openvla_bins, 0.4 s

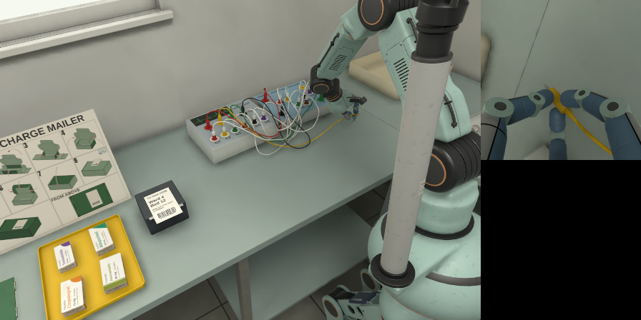R 416 -170 1262, 62 36 70, -67 71 22, 11, tips 0 -17 147, 11 2 144, -12 2 145. Base. Camera 785, -6 -75 -65

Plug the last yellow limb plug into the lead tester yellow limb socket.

104 69 123 120 98 202 0 128 128 128 128 128 128 128 128 128 128 128 128
